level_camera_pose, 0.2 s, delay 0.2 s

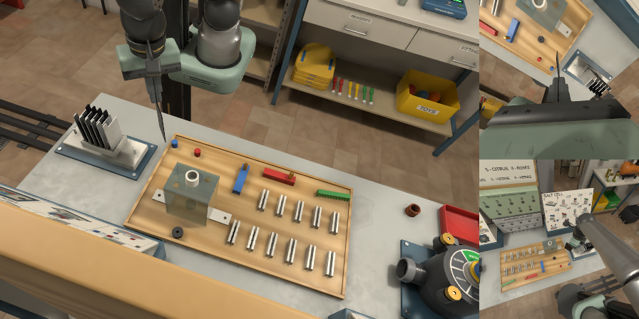R -122 487 502, 2 100 1, -92 2 -38, 1. Base. Camera 757, 10 81 58, 99 -13 0
R470622375502600501408502462001 B500500500

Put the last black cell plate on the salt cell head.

R447618384503600499400503509000
